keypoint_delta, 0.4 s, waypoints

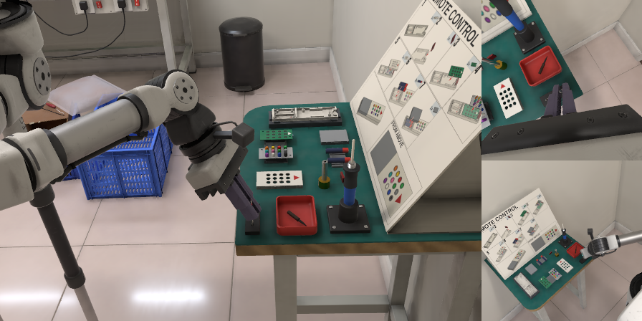R -19 528 609, 47 87 -16, -32 0 -95, 5. Base. Camera 570, -4 58 82, 100 7 0

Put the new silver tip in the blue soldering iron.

R538370499499501502504501511
